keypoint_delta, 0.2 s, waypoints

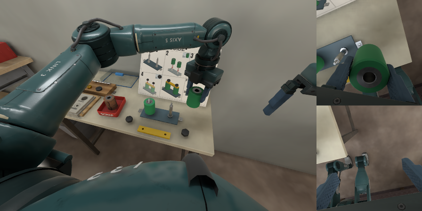R 351 218 177, 0 100 -1, 96 0 -27, 110. L 148 285 333, 1 100 0, 64 -1 -77, 55. Base. Head 16 46. Camera 465, 0 72 69, 100 0 0

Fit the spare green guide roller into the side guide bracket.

R500500500 L454497516493501507506500492 B500500500 E500500
